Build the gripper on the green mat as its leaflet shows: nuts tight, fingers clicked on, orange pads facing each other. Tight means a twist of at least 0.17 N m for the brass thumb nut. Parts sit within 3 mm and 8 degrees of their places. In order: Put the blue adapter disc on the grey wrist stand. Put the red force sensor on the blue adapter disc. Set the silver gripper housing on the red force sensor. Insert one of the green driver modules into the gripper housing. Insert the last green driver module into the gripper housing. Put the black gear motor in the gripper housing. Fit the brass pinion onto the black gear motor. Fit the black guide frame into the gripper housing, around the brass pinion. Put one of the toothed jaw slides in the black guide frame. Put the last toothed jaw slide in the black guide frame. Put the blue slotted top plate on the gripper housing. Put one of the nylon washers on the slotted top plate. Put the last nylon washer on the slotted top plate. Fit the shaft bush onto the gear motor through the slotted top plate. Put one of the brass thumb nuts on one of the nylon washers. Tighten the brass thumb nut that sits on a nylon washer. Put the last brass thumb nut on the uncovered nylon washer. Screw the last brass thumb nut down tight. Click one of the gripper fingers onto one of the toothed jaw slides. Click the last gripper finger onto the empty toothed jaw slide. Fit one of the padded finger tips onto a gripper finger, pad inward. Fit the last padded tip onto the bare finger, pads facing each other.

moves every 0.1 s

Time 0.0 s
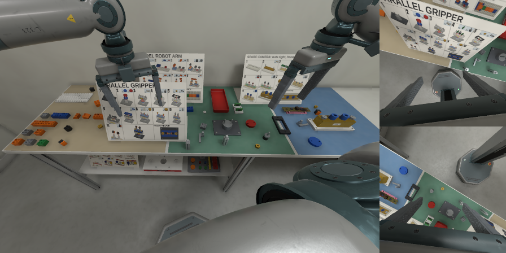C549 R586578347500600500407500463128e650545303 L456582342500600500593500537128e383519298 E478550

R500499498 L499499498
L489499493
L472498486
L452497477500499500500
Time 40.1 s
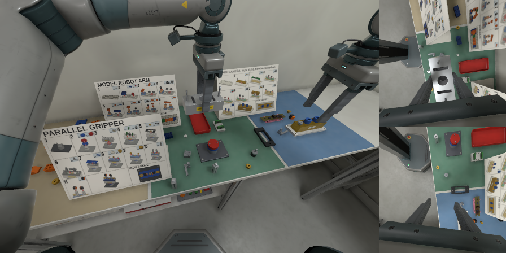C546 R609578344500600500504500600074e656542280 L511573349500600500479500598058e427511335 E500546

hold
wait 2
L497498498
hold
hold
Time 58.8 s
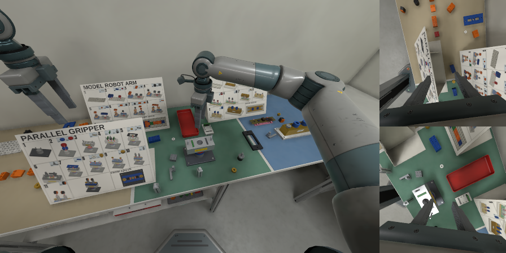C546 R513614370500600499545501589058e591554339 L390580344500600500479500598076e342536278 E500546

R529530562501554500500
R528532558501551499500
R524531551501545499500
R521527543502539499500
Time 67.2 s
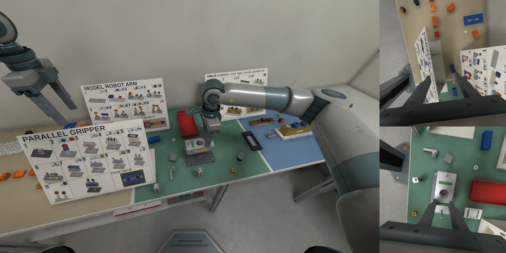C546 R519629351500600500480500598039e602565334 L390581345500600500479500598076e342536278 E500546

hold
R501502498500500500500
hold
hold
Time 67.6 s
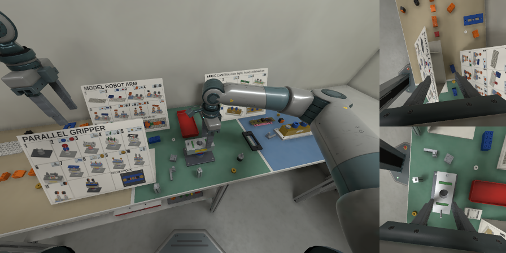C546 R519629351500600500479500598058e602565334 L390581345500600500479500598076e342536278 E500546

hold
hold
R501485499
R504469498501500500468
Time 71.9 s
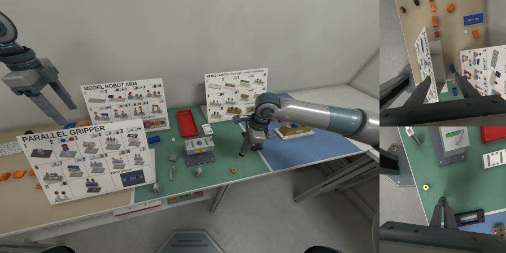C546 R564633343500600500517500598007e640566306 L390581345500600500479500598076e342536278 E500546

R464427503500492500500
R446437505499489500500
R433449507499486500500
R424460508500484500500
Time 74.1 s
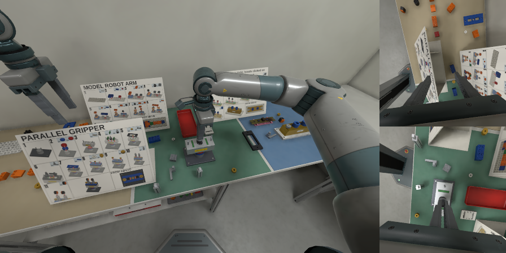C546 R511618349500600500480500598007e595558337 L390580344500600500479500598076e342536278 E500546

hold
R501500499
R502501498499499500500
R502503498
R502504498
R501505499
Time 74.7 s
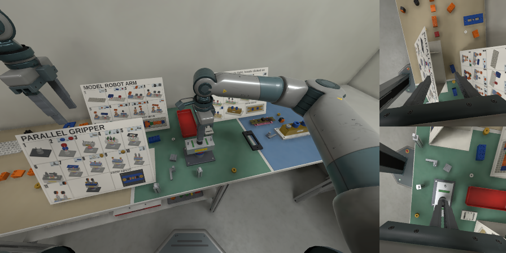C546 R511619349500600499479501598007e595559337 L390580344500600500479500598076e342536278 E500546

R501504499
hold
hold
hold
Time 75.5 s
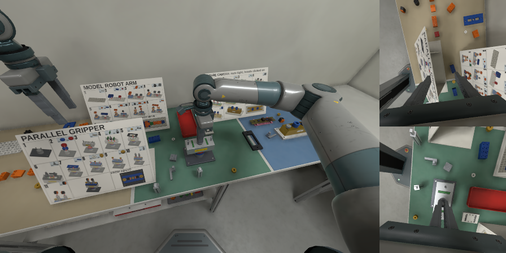C546 R511625349500600499479501598007e595562337 L390580344500600500479500598076e342536278 E500546

R501513499
hold
hold
hold
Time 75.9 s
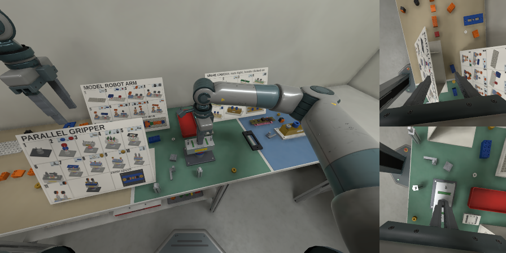C546 R511627350500600500479500598007e595564337 L390580345500600500479500598076e342536278 E500546

hold
R501501499500500500519
hold
hold
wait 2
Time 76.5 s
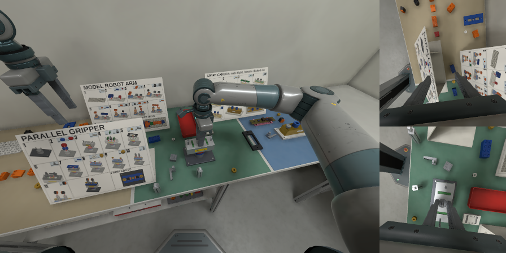C546 R511627349500600500479500598026e595564337 L390580345500600500479500598076e342536278 E500546

hold
R501487499
R502473498500500500514
R511456493501501501500
R524449486500502500500
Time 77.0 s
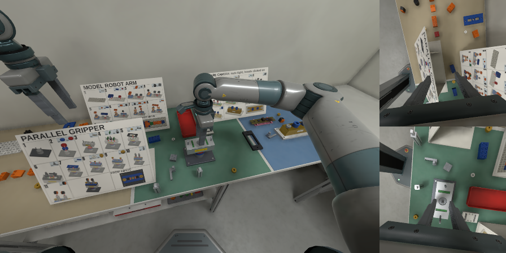C546 R512621349500600500479500598040e596560337 L390580344500600500479500598076e342536278 E500546

R543460476500504500500
R558479468500505500500
R567500463500506500500
R569516461500506500500
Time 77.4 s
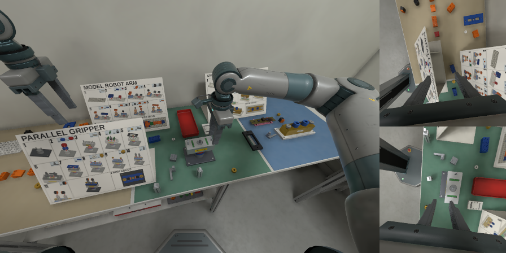C546 R527612341500600501484499599040e611555330 L391580344500600500479500598076e342536278 E500546

R562528464499505500500
R554535468499505499500e553518461
R543536474
R535533479499503499500
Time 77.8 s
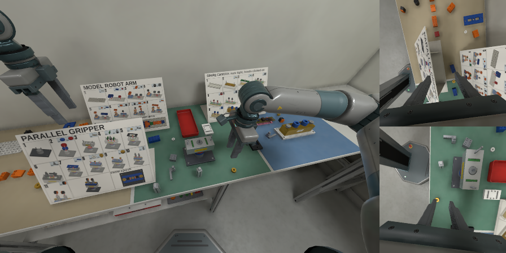C546 R545622331500600501489499599040e629561318 L390580345500600500479500598076e342536278 E500546

R526527484
R519520489500502500500
R512512493
hold
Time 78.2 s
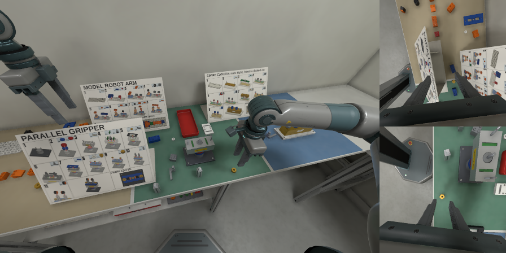C546 R552629327500600500491500600040e635565311 L390580345500600500479500598076e342536278 E500546

hold
R501500499
hold
hold
R501512499
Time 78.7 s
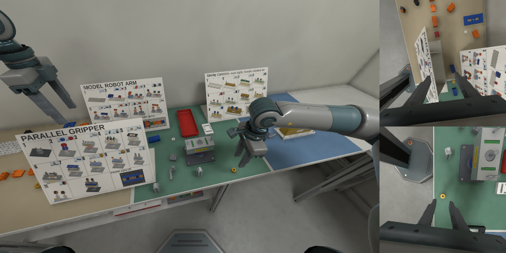C546 R552630326500600500491500600040e636565311 L390580345500600500479500598076e342536278 E500546

R500525499
R500540499
R500547499
R501547499
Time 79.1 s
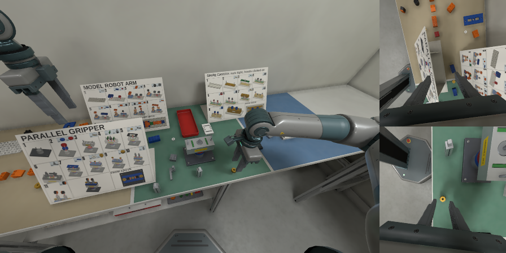C546 R552642326500600500491500600040e635571310 L390580345500600500479500598076e342536278 E500546

R501542499
R500532499
R500522498
R500513499
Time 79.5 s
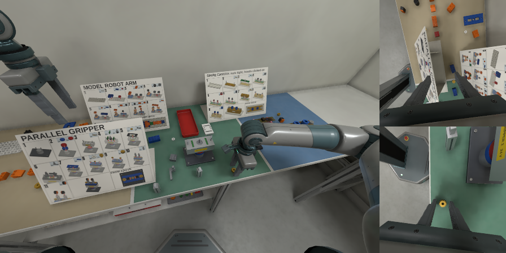C546 R552652326500600500491500600040e635578308 L390580345500600500479500598076e342536278 E500546

hold
hold
hold
hold
R501499499500500500460
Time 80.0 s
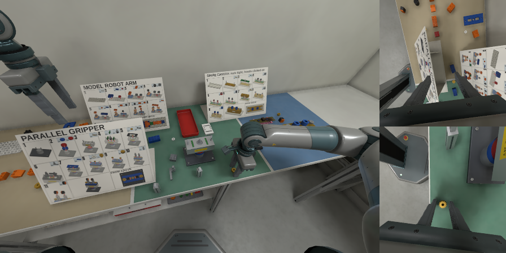C546 R552654326500600500491500600040e635579308 L390580345500600500479500598076e342536278 E500546

hold
hold
hold
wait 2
R500485499e500488504
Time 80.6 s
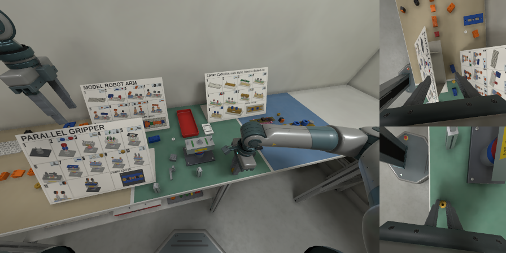C546 R552654326500600500491500600021e635579308 L390580345500600500479500598076e342536278 E500546

R500468499
R499446500
R496431502
R485425508500498500500
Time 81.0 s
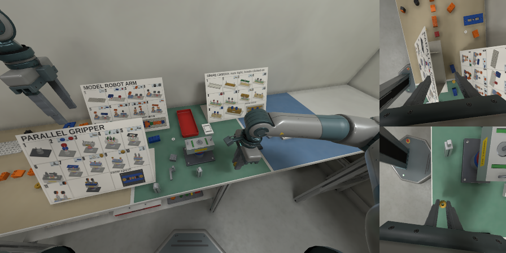C546 R552637327500600501491499600021e635571310 L390580345500600500479500598076e342536278 E500546

R472427515499497500500
R456436523499496500500
R444446530499495500500e444469547
R436458534500495500500e436473547
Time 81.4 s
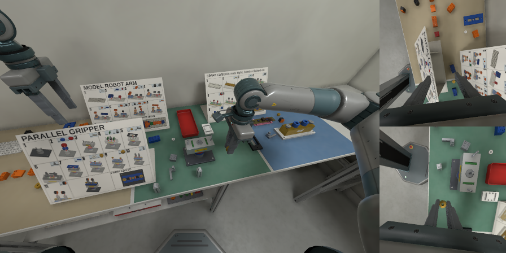C546 R538618335500600499487501599021e624560322 L390581345500600500479500598076e342536278 E500546

R432468536501494500500e430478544
R435480535501494500500e433485537
R441491531501494500500
R454507524
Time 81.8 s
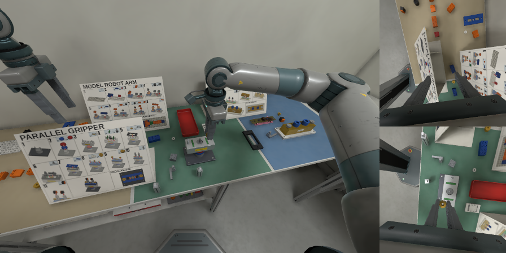C546 R518610346501600499481501598021e603553334 L390579344500600500479500598076e343535278 E500546

R469521517
R483526509501499501500
R493524504
R498516501
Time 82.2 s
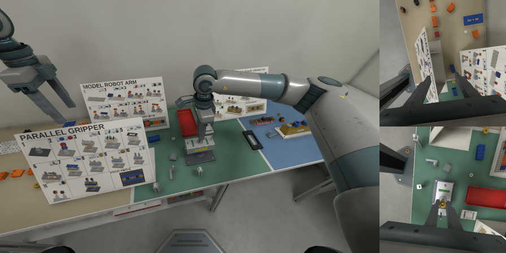C546 R511618349501600500479500598021e595557337 L391579344500600500479500598076e342535278 E500546

hold
hold
hold
hold
hold
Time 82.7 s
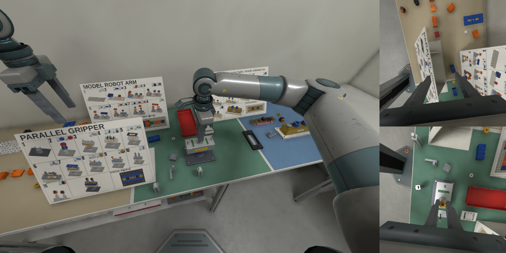C546 R511619349500600500479500598021e595558337 L390579344500600500479500598076e342535278 E500546

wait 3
R502500498
R502501498
R502502498
hold
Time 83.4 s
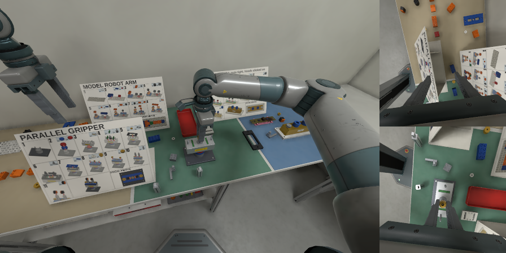C546 R511619349500600500479500598021e595559337 L390579344500600500479500598076e342535278 E500546

R501502499
R501502499
R501503499
R501503499
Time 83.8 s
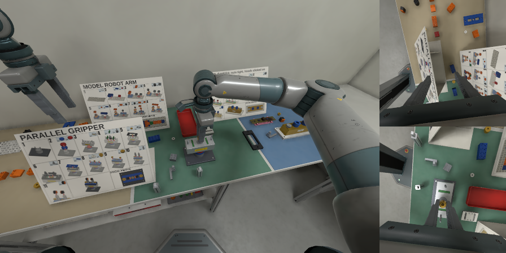C546 R511621349500600500479500598021e595559337 L390579344500600500479500598076e342535278 E500546

hold
R501501499
hold
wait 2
R501505499
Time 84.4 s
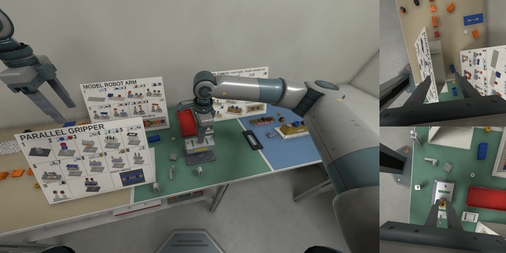C546 R511621349500600500479500598021e595560337 L390579344500600500479500598076e342535278 E500546

R501511499
R501515499
R501515499
R501510498
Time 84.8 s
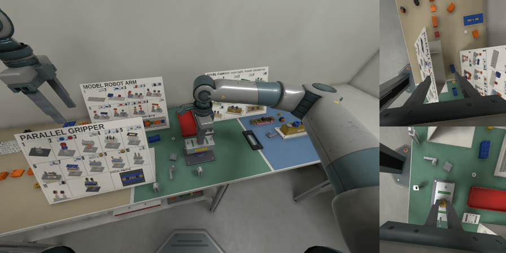C546 R511625349500600500479500598021e595562337 L390579344500600500479500598076e342535278 E500546

hold
R501501499
hold
R501501499500500501500
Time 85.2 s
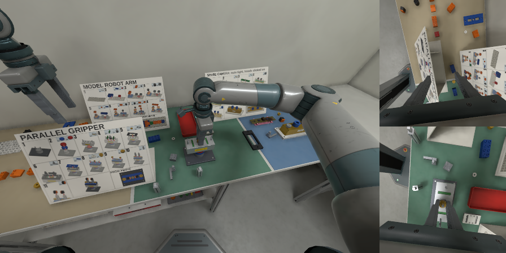C546 R511626349500600500479500598021e595563337 L390579345500600500479500598076e342535278 E500546

hold
hold
hold
R501501499500500500519
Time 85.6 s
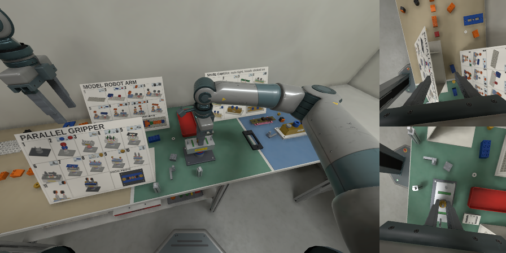C546 R511626349500600500479500598021e596563337 L390579345500600500479500598076e342535278 E500546

hold
hold
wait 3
R501486499
R503472500500501500536
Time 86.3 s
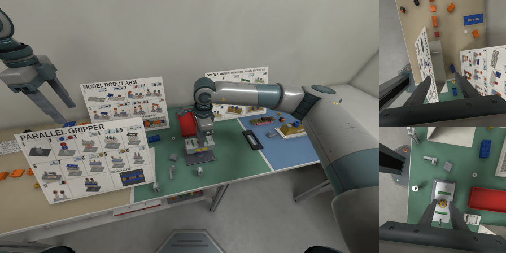C546 R511626349500600500479500598040e596563337 L390579345500600500479500598076e342535278 E500546

R513455503500506500500
R526449506500513500500
R546460512500525500500
R563478517500537500500
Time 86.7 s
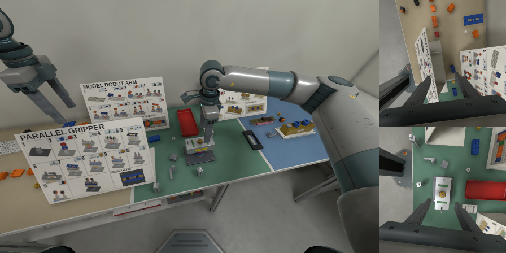C546 R516614351500600500487500599076e601555335 L390579344500600500479500598076e343535278 E500546

R575497520500545500500
R580508522500548500500
R580515522500547500500
R579520522500546500500e549508465
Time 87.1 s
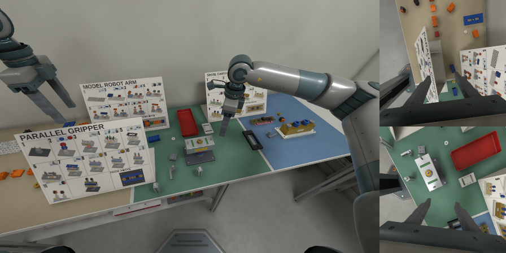C546 R541613358499600500540500591076e620556325 L390579344500600500479500598076e342535278 E500546

R579523522500546499500
R578525521500545499500
R575525520500544499500
R571525519501541499500
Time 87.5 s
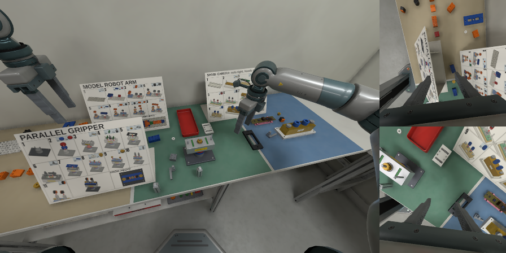C546 R566620365500600499580501561076e633558314 L390579345500600500479500598076e342535278 E500546

R563522517501537500500
R554519515501531499500
R542514511501525500500
R531510508501518499500
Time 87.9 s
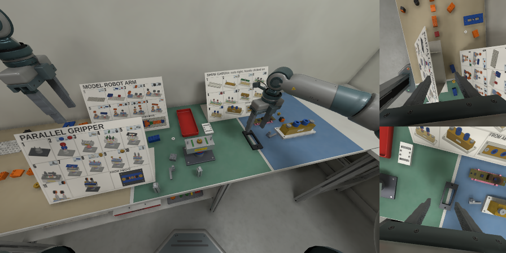C546 R584627371500600500596501527076e640561306 L390579345500600500479500598076e342535278 E500546

R520506505501511499500
hold
R504500500500502500500
hold
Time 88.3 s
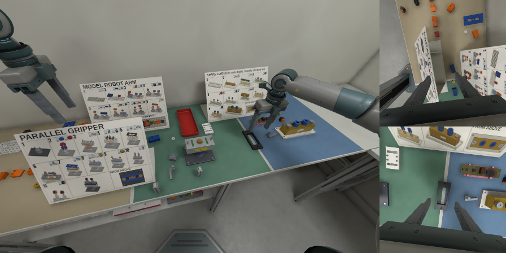C546 R589629372500600500598500518076e641562305 L390579345500600500479500598076e342535278 E500546

hold
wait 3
R499499499
hold
hold
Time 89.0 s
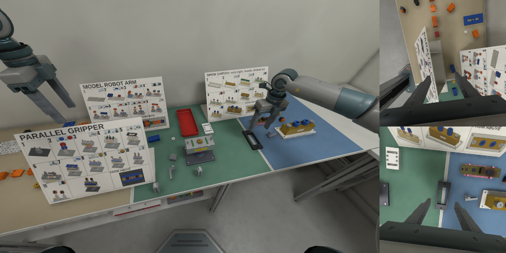C546 R589629372500600500598500518076e641562305 L390579345500600500479500598076e342535278 E500546

hold
hold
R500512499
R500525500
R500540500e496515502
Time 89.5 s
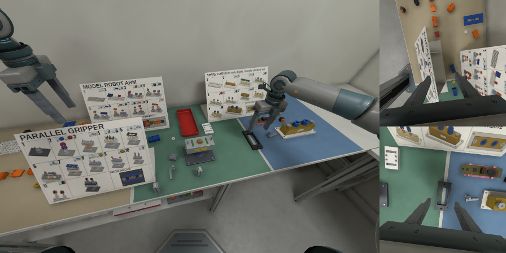C546 R589632372500600500598500518076e641563305 L390579345500600500479500598076e342535278 E500546

R499547500
R499547500
R499542499
R501532499
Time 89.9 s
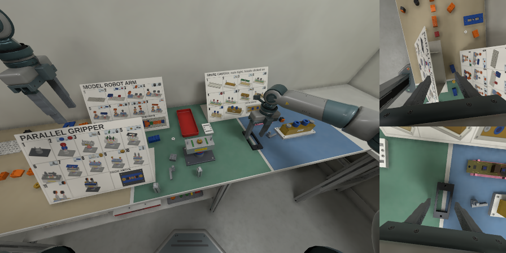C546 R588647373500600500598500518076e640569305 L390580345500600500479500598076e342536278 E500546

R501522499
R500513499
hold
hold
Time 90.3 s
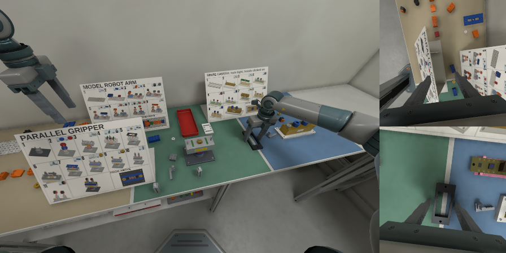C546 R588652373500600500598500518076e639572305 L390579345500600500479500598076e342536278 E500546

hold
R500500499500500500460
R500499499500500500460
R501499499500500500460
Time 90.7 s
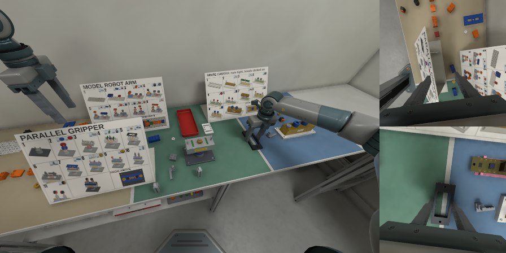C546 R588653373500600500598500518058e639572305 L390579345500600500479500598076e342536278 E500546

R500499499500500500490
R500499499500500500490
R500499499500500500490
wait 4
R501484499
R500467499
